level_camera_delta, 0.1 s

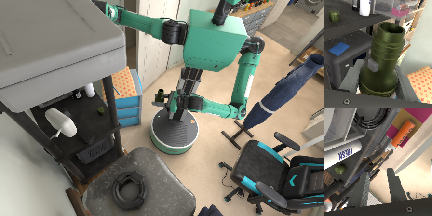R -243 607 733, -5 89 -45, 11 45 89, 29. L 60 722 566, -92 28 26, 28 2 96, 48. Camera 2021, 11 81 58, 99 -13 0

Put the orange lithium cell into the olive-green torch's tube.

R473510522523535494500 L500500500500500500490
